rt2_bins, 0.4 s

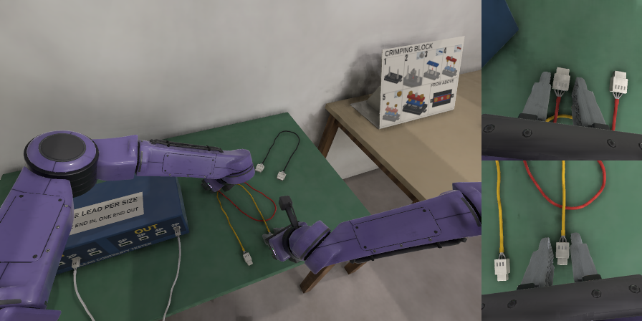R 393 -61 18, 44 30 -85, 57 -83 0, 26. L 561 139 18, 34 46 -82, 81 -59 0, 31. Base. Camera 130 6 611, 67 5 -74, 8 -100 0

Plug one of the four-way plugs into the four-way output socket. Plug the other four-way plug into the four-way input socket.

0 127 128 128 128 129 130 254 128 128 128 128 128 128 255 128 128 128
